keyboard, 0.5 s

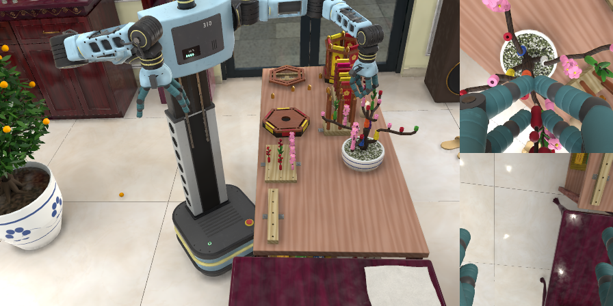R -247 627 970, 0 100 0, 100 0 4, 112, tips 19 -66 131, 19 66 131, -19 66 131, -19 -66 131. L 409 852 1312, -1 100 0, -66 -1 75, 0, tips 19 4 130, 19 -9 130, -19 -12 131, -19 12 131. Base. Camera 1197, -6 64 77, 100 9 0

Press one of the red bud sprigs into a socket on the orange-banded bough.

L> d7 f20 s1 q1
